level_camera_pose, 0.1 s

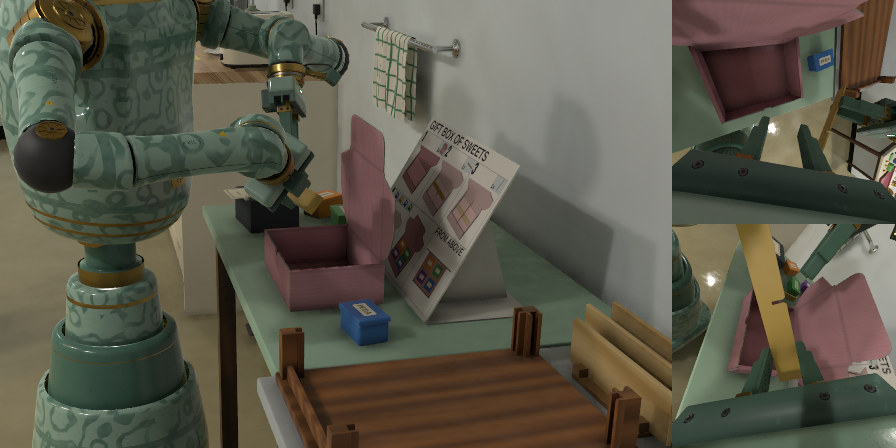R -61 421 1512, 23 55 81, 57 -75 34, 33. L -76 387 1661, 7 89 -44, -15 -43 -89, 40. Base. Camera 1412, 0 30 95, 100 -1 0
R485605628523555581557425534033 L481597665507589456485457411040 B500500500

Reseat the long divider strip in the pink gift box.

R485605628523555580557425534023 L478592659496585448477448417040
